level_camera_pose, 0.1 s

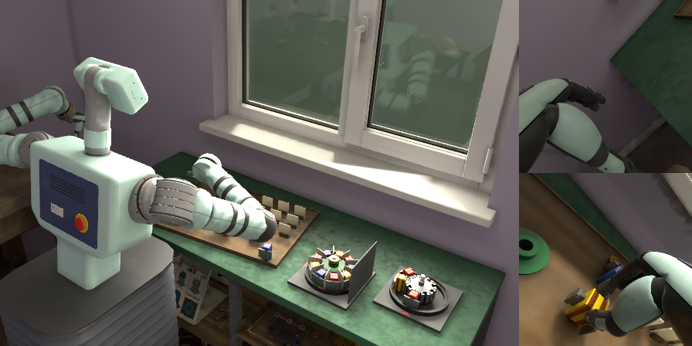R -102 963 1520, 0 100 0, 62 0 78, 8, tips 13 24 104, 13 53 105, 5 37 54. L -602 813 1688, 0 100 0, -58 0 -81, 81, tips 13 10 103, 18 -89 104, 3 -90 105. Base. Camera 1782, 1 49 87, 100 -1 0
R475741630500600500562500578008t500500500i500500500m500500500 L350703672500600500442500419081t500500500i500500500m500500500 B500500500

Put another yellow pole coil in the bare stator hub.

R474735630500600500562500578000t503526490i505475488m500501498
